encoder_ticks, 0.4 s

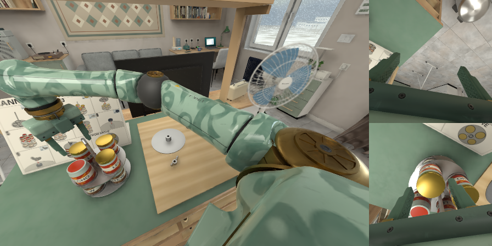R joints 107 9 -86 57 132 -119 -100, 616 -62 174, 0 0 -100, 17 -99 0, 66. L joints 90 64 -36 127 153 -153 120, 443 316 309, 43 -1 -90, -1 100 -1, 110. Torso joints 244. Base. Head -52 39. Camera 160 -67 489, 48 -61 -63, -78 -62 0
3261,2145,1071,2700,3546,694,907,66,3076,2775,1638,3490,3793,309,3414,110,244,0,0,2048,1460,2492

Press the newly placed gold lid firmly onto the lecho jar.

3243,2148,1072,2708,3524,710,900,66,3074,2775,1639,3490,3793,309,3414,110,244,0,0,2048,1461,2492
